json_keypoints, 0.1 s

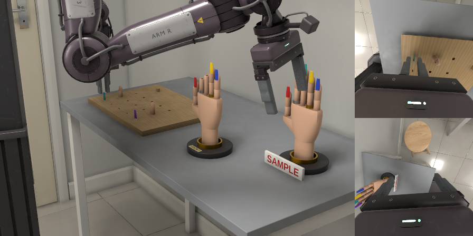R 449 -366 1025, 23 -8 -97, -85 -51 -16, 110. L 231 557 808, 0 0 -100, 97 24 0, 18. Base. Camera -64 -1261 1346, 28 90 -34, 95 -31 -2
{"right": {"points": [421.0, -355.9, 1141.3, 503.8, -332.6, 1035.3, 393.8, -398.7, 1014.6]}, "left": {"points": [230.6, 557.3, 927.9, 248.9, 561.7, 807.9, 212.3, 552.5, 807.9]}, "base": [0.0, 0.0, 0.000]}

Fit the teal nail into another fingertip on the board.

{"right": {"points": [421.4, -355.8, 1141.1, 504.2, -332.6, 1035.1, 394.1, -398.7, 1014.5]}, "left": {"points": [230.4, 557.3, 918.8, 248.8, 561.8, 798.8, 212.2, 552.6, 798.8]}}
